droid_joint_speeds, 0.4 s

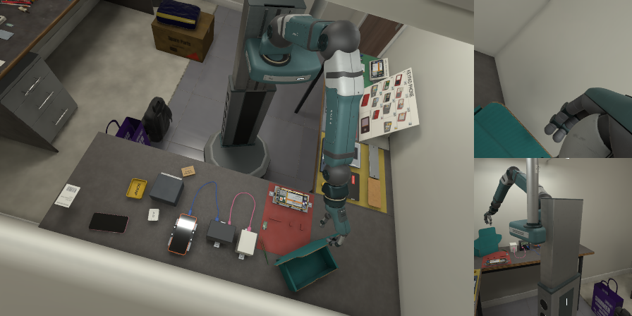R joints -5 51 83 -1 -12, 773 67 329, 20 -11 -97, 96 24 17, 33, tips 15 23 125, 21 71 126, 4 71 125. Torso joints 869. Base. Camera 825 -364 1102, -41 18 -89, 14 98 14

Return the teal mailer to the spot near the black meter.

[0.00, 0.24, -0.40, 0.17, 0.00, 0.65, 0.000, 0.000, 0.000, 0.000, 0.000, 0.000, 0.000, 0.000, 0.000, 0.000, 0.000, 0.000, 0.000]
